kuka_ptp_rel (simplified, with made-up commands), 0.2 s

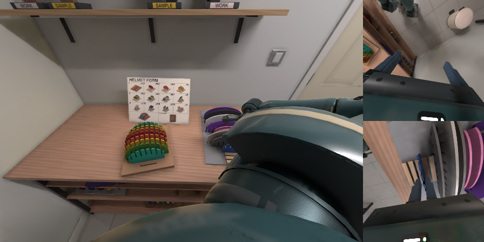R joints 81 121 -108 117 -98 65 -44, 178 -536 101, 0 0 -100, 66 -75 0, 13. L joints 169 73 -126 119 -51 115 -131, 270 330 458, 1 0 -100, 0 100 0, 110. Torso joints 468. Base. Head -45 41. Camera 89 -60 585, 54 -54 -65, -71 -71 0

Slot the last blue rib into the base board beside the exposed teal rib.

R: PTP_REL {A1 1.24, A2 -0.78, A3 -2.98, A4 -0.87, A5 -1.29, A6 -1.54, A7 0.35}
L: PTP_REL {A1 -0.06, A2 0.35, A3 -0.12, A4 0.46, A5 -0.23, A6 -0.16, A7 0.12}
SET_torso({t1 2.6})
